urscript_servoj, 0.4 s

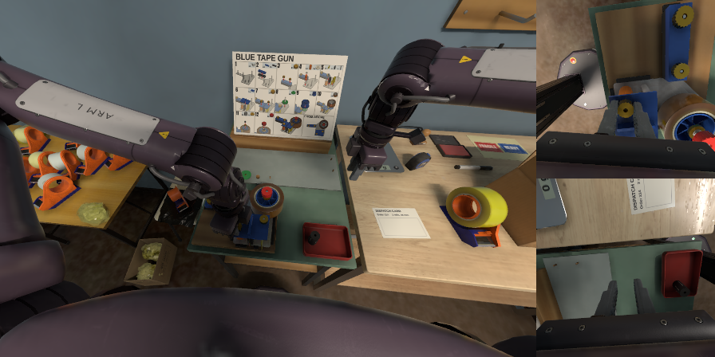R joints 128 39 -125 104 -74 25 60, 484 -207 1033, 0 -1 -100, -100 0 0, 25. L joints 118 35 -115 137 -68 9 87, 315 112 961, 0 0 -100, 98 -21 0, 22. Torso joints 735. Base. Head 6 53. Camera 130 7 1438, 60 6 -80, 10 -100 0
servoj([2.2306, 0.6775, -2.1865, 1.8221, -1.2866, 0.4357, 1.0489]) # right
rq_move(198) # right
servoj([2.0597, 0.6049, -2.0144, 2.3856, -1.1799, 0.1607, 1.5131]) # left
rq_move(204) # left
set_torso([0.735])
set_base([0.000, 0.000, 0.0000])
set_head([0.0990, 0.9181])

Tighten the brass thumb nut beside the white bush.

servoj([2.1251, 0.5779, -2.0779, 2.3883, -1.1147, 0.1820, 0.5681]) # left
rq_move(227) # left
set_base([0.000, 0.000, 0.0004])
set_head([0.1009, 0.9182])
